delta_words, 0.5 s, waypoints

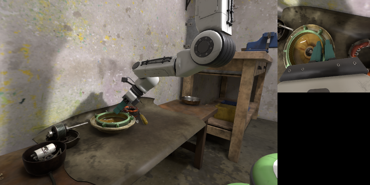R -100 242 730, -68 73 -1, 14 15 98, 13. Camera 766, 1 20 98, 100 -3 0

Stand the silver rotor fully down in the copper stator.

R left 1 up 21 near 1 tipaway 0 open 2
